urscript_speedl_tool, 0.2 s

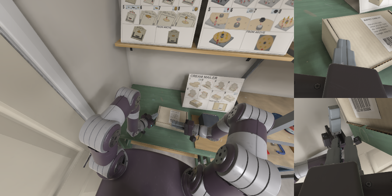R 183 619 312, -86 29 42, 17 94 -30, 10. L 71 649 401, 70 29 65, 68 -1 -73, 0. Base. Camera 738, 0 75 66, 100 0 0

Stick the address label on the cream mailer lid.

speedl(in_tool([0.059, -0.017, 0.010, -0.34, -0.29, -1.03]), a=5) # right
rq_move(228) # right
speedl(in_tool([0.000, 0.000, 0.000, 0.00, 0.00, 0.00]), a=5) # left
rq_move(255) # left
set_base([0.000, 0.000, 0.00])
